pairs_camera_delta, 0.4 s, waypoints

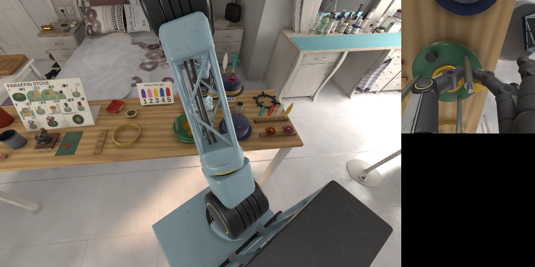R 13 -77 975, 1 66 75, 16 74 -66, 9, tips 0 -18 175, 30 98 175, 0 14 177, -30 99 175. Base. Camera 871, 0 -61 -79

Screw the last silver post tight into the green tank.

position x=+2 y=-1 z=-1 rotation rx=+0.0 ry=-0.1 rz=-0.2 grip=+2 thumb thumb_x=+0 thumb_y=-1 thumb_z=+0 index index_x=+0 index_y=+0 index_z=+0 middle middle_x=+0 middle_y=+1 middle_z=+0 ring ring_x=+0 ring_y=+0 ring_z=+0 | base forward=+0 left=+0 turn_left=+0.0
